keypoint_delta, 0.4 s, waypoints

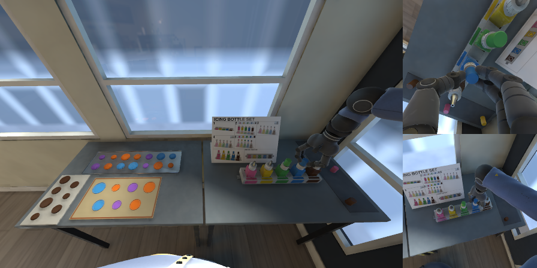R 540 571 428, -3 100 5, -49 -6 87, 15, tips 0 -18 174, 15 20 177, -15 18 177. Base. Camera 1520, 0 66 75, 100 1 0

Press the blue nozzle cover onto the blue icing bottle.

R500502500502500496498500504t500498499i500502500m500501500 B500500500
